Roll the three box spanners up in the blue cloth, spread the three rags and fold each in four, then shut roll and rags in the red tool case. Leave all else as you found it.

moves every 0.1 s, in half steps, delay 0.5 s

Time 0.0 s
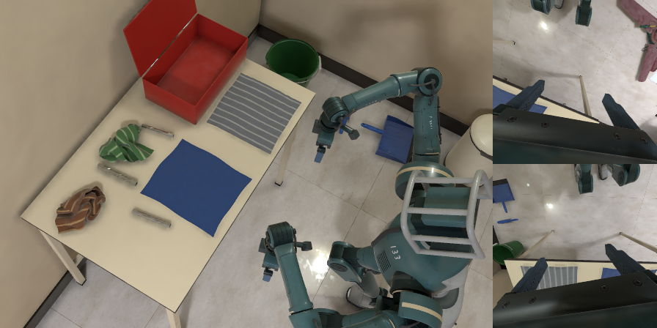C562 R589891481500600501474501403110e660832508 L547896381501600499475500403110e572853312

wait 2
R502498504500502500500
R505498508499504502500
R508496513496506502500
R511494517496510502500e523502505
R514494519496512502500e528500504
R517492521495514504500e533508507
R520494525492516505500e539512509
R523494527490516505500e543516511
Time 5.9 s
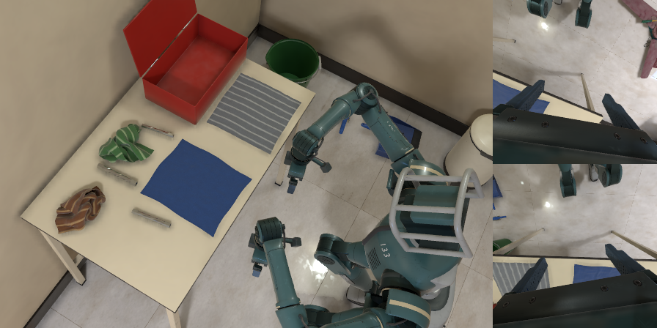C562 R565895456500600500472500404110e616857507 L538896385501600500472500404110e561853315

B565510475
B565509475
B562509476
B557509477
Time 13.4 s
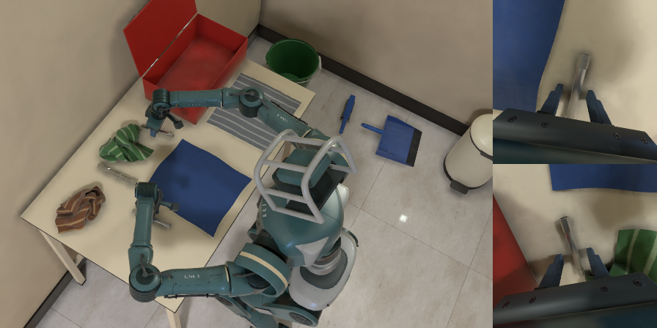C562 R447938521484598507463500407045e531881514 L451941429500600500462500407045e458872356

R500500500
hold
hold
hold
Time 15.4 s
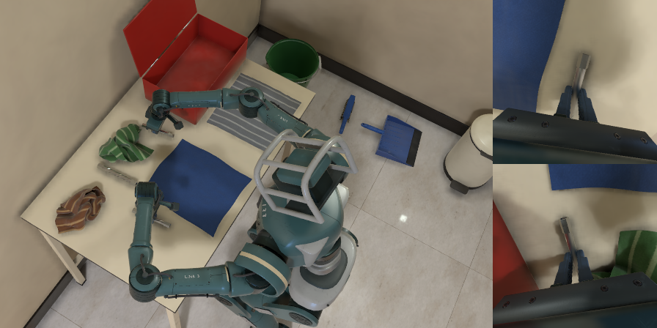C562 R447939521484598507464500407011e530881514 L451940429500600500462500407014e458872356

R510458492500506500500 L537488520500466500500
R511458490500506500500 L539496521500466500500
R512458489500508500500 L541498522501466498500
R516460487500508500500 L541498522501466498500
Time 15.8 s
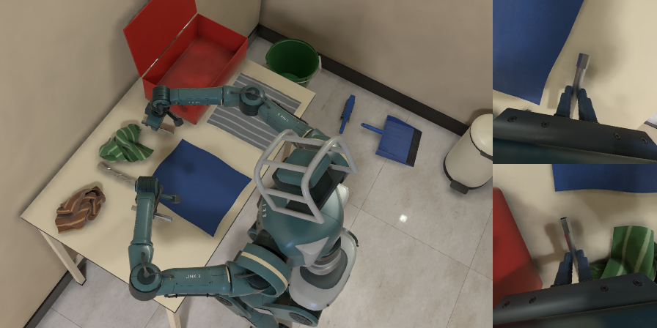C562 R448932520484598507464500407011e531878515 L453931430500600500475500403014e459868356

R517462485500508500500 L541498522500466500500e501488527
R519464486500508500500 L541498522500466500500e503484528
R520466487500508500500 L541500522501466498500
R525470488498508499500 L541500522501466498500
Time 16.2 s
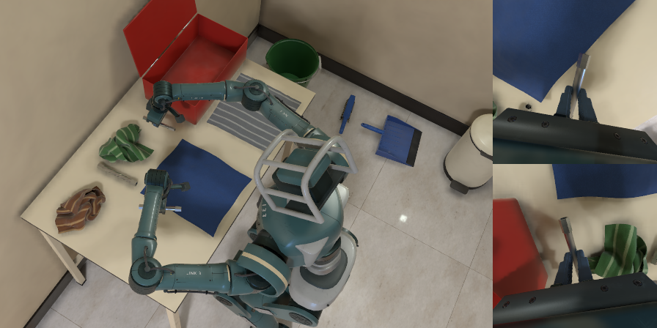C562 R450922518484598507460500408011e533873516 L460927434500600500501500400014e459866359

R527472489498510499500 L541498522500466500500
R531476489500514500500 L541498522502466501500
R534478491500516500500 L541498522502466501500
R536482492500518500500 L541498522500466500500
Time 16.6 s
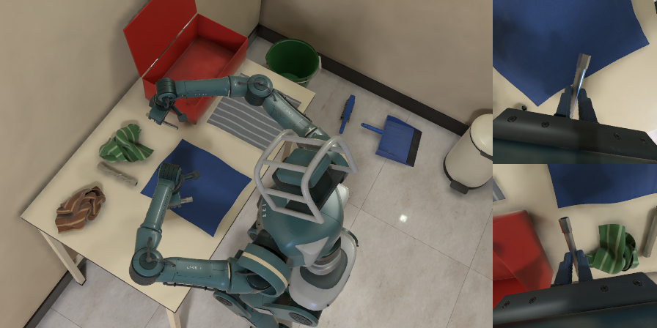C562 R453914515484598508454500411011e536868518 L469927438500600500527500404014e459863365

R538486494500518500500 L541500522501466498500
R540488493500518500500 L541502522501466498500
R543488492500518500500 L540504524500466500500
R544488495498518499500 L539514525500468500500
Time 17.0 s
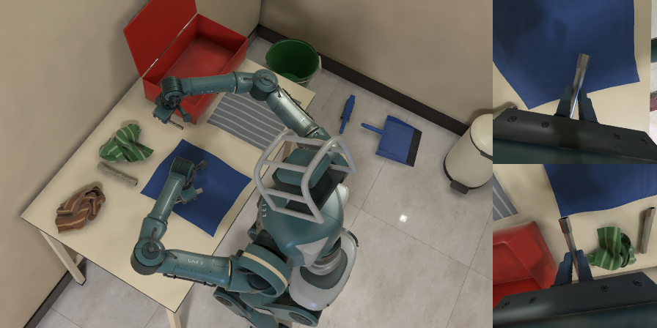C562 R459908512485598509447500415011e540865522 L479927443500600500551500414014e460861372

R544488495499518497500 L537524524501472498500e511498541
R542490494501518498500 L529534521501476498500
R542490494500518500500 L523538520500484500500
R542488494500518500500 L515536514500492500500
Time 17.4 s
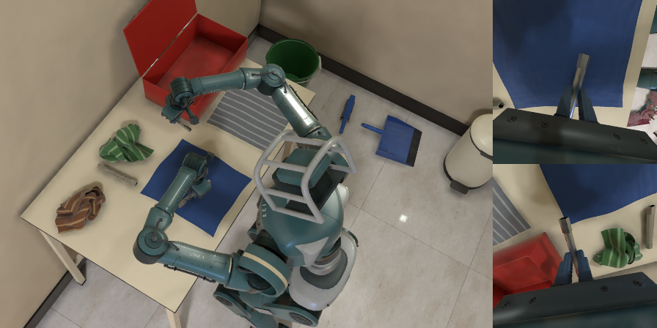C562 R468904511486598511436500423011e545863526 L487927448500600500572500430014e461860379

R539490495500516500500 L507528507
R524494496500510500500 L503516502
hold
R500498500
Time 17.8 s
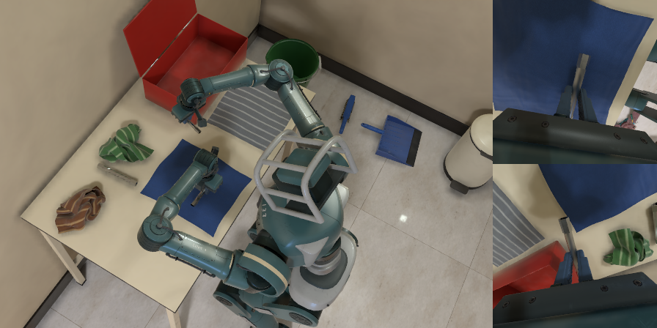C562 R477902509488598513426500433011e551861529 L495932453500600500585500448014e463860388

hold
hold
R500500500
L500500500
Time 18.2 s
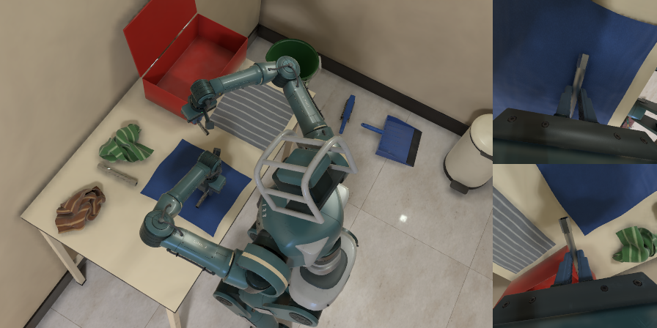C562 R485900508489598514419500442011e556860532 L498938455500600500587500451014e464863392

L500504500
L500506500
L500506500
L500504500
L500504500
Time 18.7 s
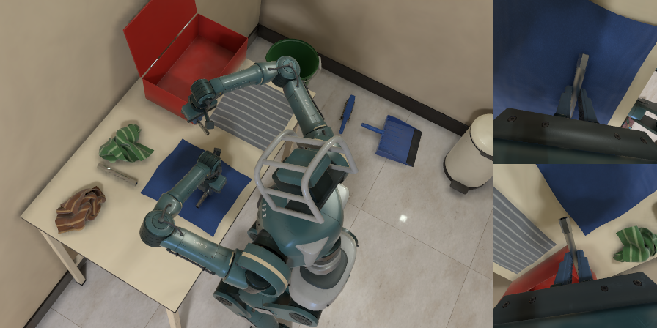C562 R485899508490598514419500442011e556860532 L498938456500600500587500451014e464863392

L500506500
L498506499
L500498500
L500498500
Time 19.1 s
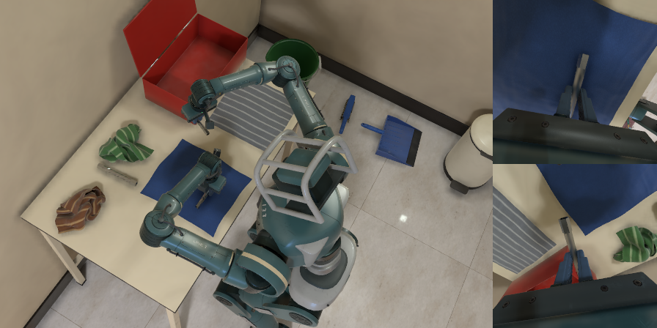C562 R485900508490598514419500442011e556860532 L498939456500600500587500451014e464863392

hold
hold
hold
hold
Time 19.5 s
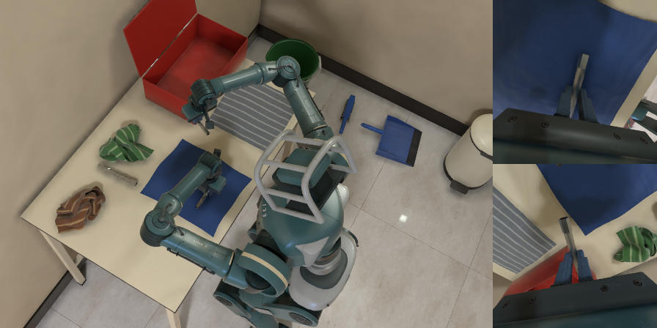C562 R485900508490598514419500442011e556860532 L498940456500600500587500451014e464864392

L500500500500500500514
hold
hold
hold
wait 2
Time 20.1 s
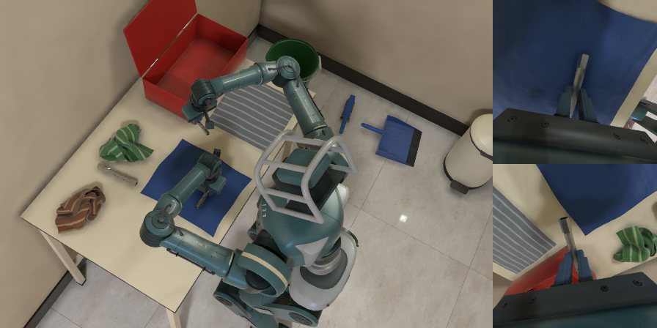C562 R485900508490598514419500442011e556860532 L498939456500600500587500451014e464864392

L494470498500502500500
L487442498499508502504
L477444499499516502500
L468462498499524502503
L457478496498530503500
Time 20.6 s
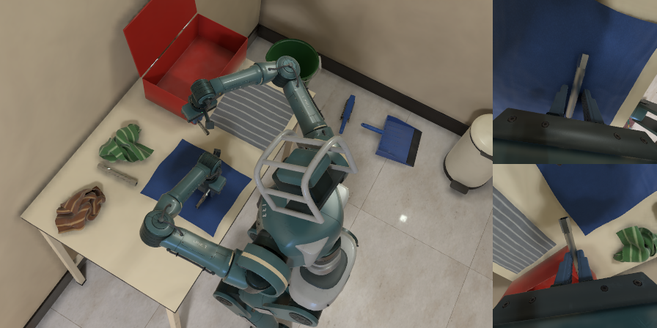C562 R485900508490598514419500442011e556860532 L498939456500600500587500451028e464864392

L450486496497532505500
L446492495497534505500
L446494495498534503503
L446494495498532503500
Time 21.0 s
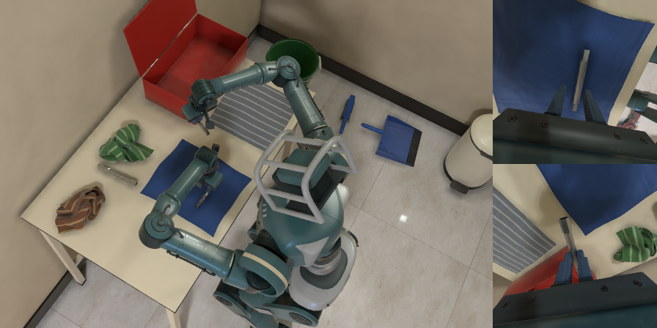C562 R485900508490598514419500442011e556860532 L494930455499600500582501443033e464860389

L445492497498532506500
L445492497498534506500
L446492495497534505504
L446494495497534505500
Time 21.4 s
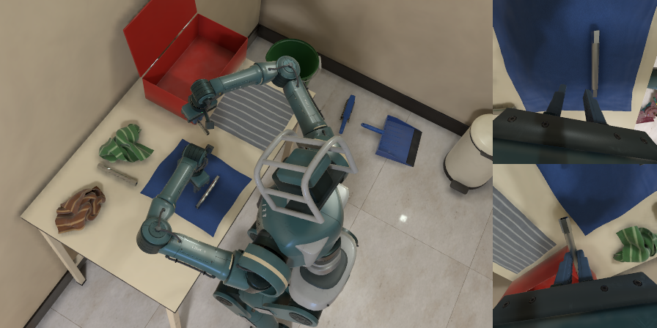C562 R485900508490598514419500442011e556860532 L482927454496600498565501424036e462860385

L446494495498534503500
L444492494498534503500
L445492497498532506503
L445494500498532506500
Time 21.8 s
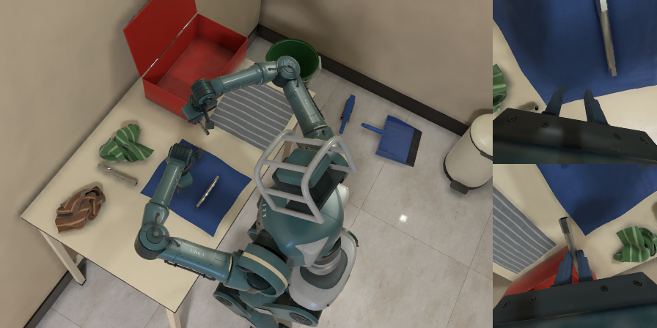C562 R485900508490598514419500442011e556860532 L470925454492600499544502410040e461861382

L445494500497534505500
L442498505497534505500e501500503
L440502516499532504500
L438506526501532506500
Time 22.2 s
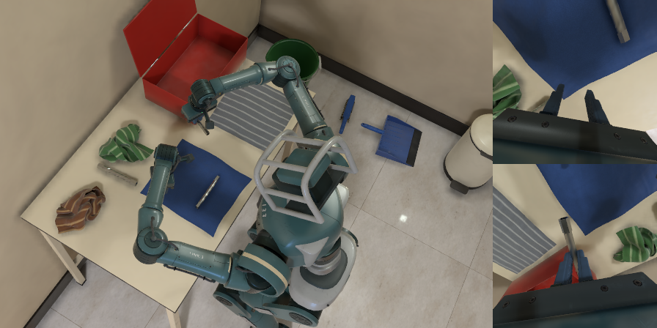C562 R485900508490598514419500442011e556860532 L458923453489599499519501402043e460862379

L432510534501534506500
L430512541501532506500
L431516543500532507500
L430516545502532508500
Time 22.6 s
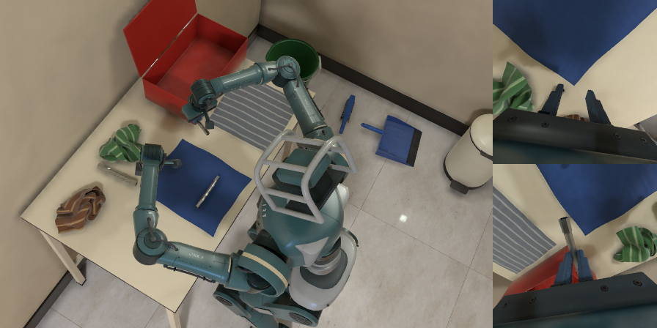C562 R485899508490598514419500442011e556860532 L445923453486599501494500400043e460863378

L434514543503530507500
L459510526502518504500
hold
hold
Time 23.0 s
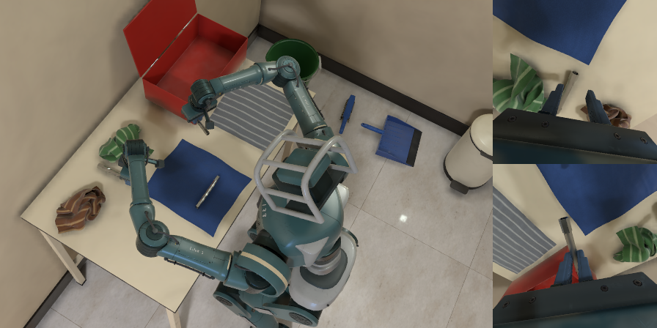C562 R485900508490598514419500442011e556860532 L430925461484599505470500405043e461867386

hold
L498518503
L497536505500498500500
L495540504500496500500
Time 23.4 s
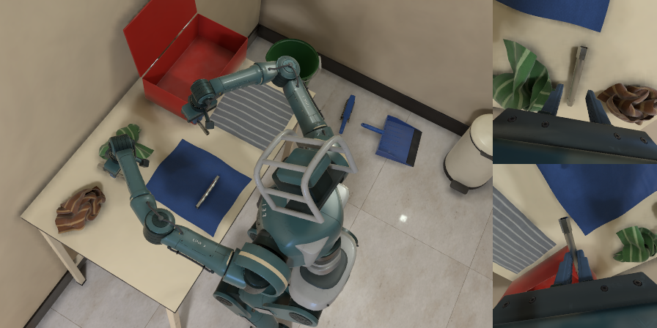C562 R485900508490598514419500442011e556860532 L419928468482598509454500411043e464872397

L496534502
L499528502
L500522500
L500512500
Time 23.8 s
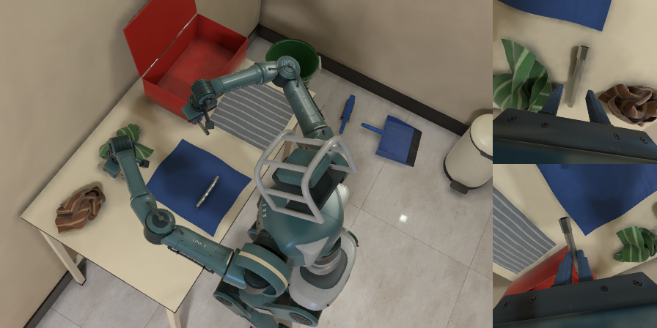C562 R485900508490598514419500442011e556860532 L419931469481598510454500411043e464873397

hold
hold
L500500500500500500460
L500500500500500500460
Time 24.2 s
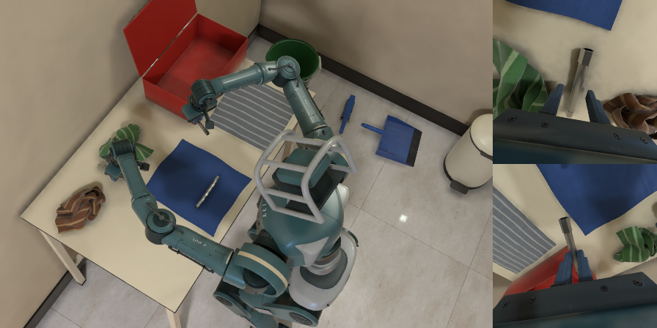C562 R485900508490598514419500442011e556860532 L418938469481598509455500411043e465877399

L500500500500500500461
hold
hold
hold
hold
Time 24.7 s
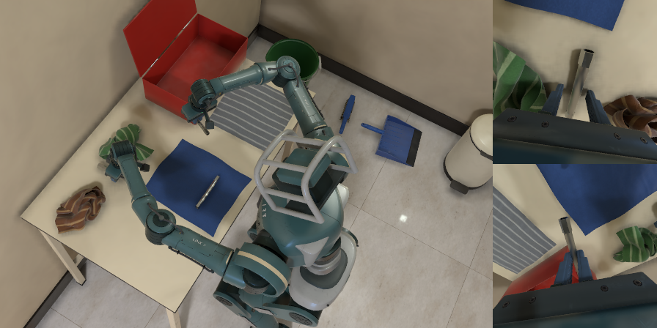C562 R485900508490598514419500442011e556860532 L418939469481598509455500411039e465877399

hold
L506470499500496500500
L512442496500490500500
L522440493500482500500
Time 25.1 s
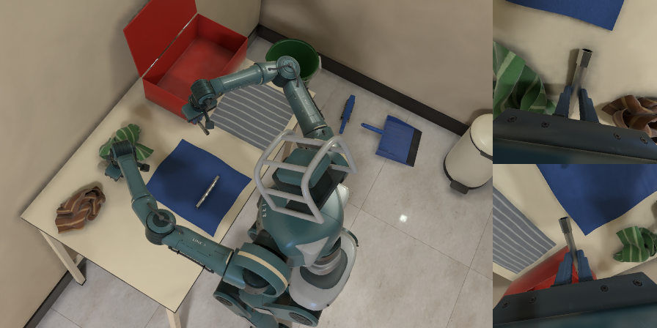C562 R485900508490598514419500442011e556860532 L418939469481598509455500411017e465878399

L533458490500472500500
L544474488500468500500
L550484485501466498500
L552488486501466498500
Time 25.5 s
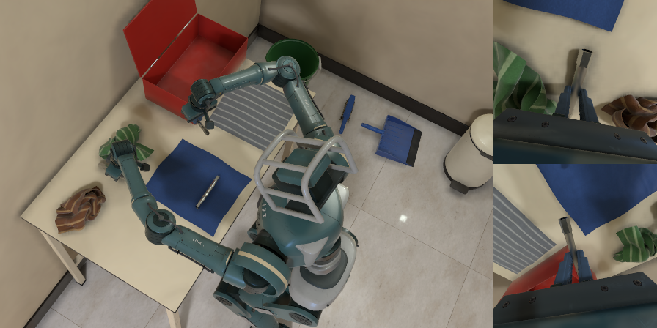C562 R485900508490598514419500442011e556860532 L419937469481598509456500410017e464876398

L553490485498466499500
L555488486500466500500e500478488
L555488486500464500500e503476492
L555490486501464498500e502480497
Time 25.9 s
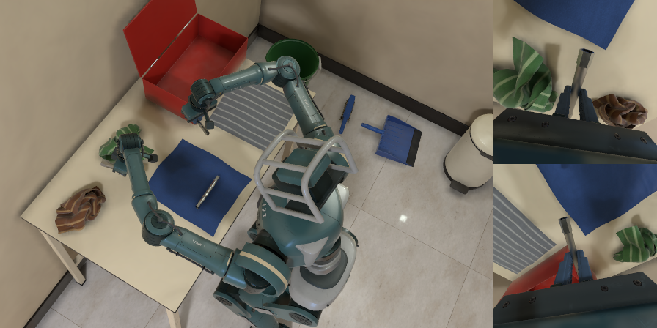C562 R485900508490598514419500442011e556860532 L425927467479598505474500403016e463869394

L556494487501466498500
L557496490500466500500
L559498493500466500500
L563502496501466498500
